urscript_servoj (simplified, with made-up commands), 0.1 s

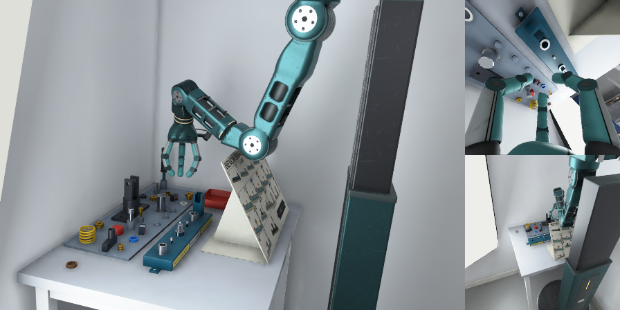R joints 10 12 110 -20 -108 -129, 424 -58 176, -9 29 -95, -34 89 31, 39, tips 0 -27 152, 24 14 153, -24 14 152. Torso joints 801. Base. Camera -20 1106 563, 23 -94 -25, -96 -26 8
servoj([0.1802, 0.2156, 1.9116, -0.3413, -1.8921, -2.2517])
rq_move(188)
set_thumb([0.000, -0.027, 0.152])
set_index([0.024, 0.014, 0.153])
set_middle([-0.024, 0.014, 0.152])
set_torso([0.801])
set_base([0.000, 0.000, 0.0000])

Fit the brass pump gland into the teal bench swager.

servoj([0.3304, 0.3265, 1.7161, -0.3608, -1.8689, -2.2199])
set_base([0.000, 0.000, -0.0002])
